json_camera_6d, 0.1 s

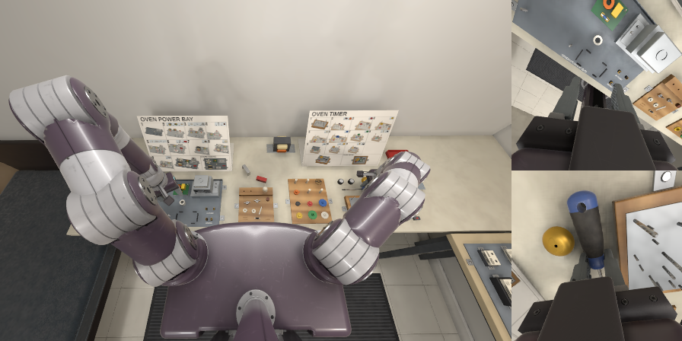R 552 93 956, -1 48 88, 0 88 -48, 25. L -330 100 747, -1 49 87, 88 -41 24, 52. Base. Camera 907, 0 -48 -87
{"right": {"position": [0.552, 0.093, 0.956], "rotation": [1.000, 0.008, 0.004, -0.005, 0.878, -0.479], "gripper": 0.025}, "left": {"position": [-0.330, 0.100, 0.747], "rotation": [-0.475, -0.770, 0.425, 0.880, -0.413, 0.235], "gripper": 0.052}, "base": [0.000, 0.000, 0.000]}

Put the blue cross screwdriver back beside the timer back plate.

{"right": {"position": [0.552, 0.094, 0.958], "rotation": [1.000, 0.008, 0.004, -0.005, 0.878, -0.479], "gripper": 0.000}, "left": {"position": [-0.330, 0.100, 0.747], "rotation": [-0.475, -0.771, 0.425, 0.880, -0.414, 0.234], "gripper": 0.052}, "base": [0.000, 0.000, 0.000]}
